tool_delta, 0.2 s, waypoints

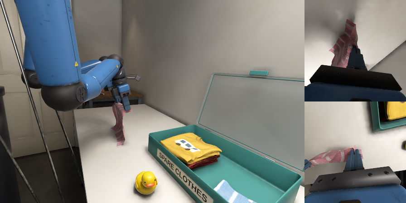R -115 198 695, 24 96 13, 47 0 -88, 3. L -197 197 837, 29 95 6, 62 -24 75, 2. Base. Camera 1169, 1 22 97, 100 -6 0

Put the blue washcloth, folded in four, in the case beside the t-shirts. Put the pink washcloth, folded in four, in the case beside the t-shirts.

R511501520499496500501 L499511520504502500501 B500500500
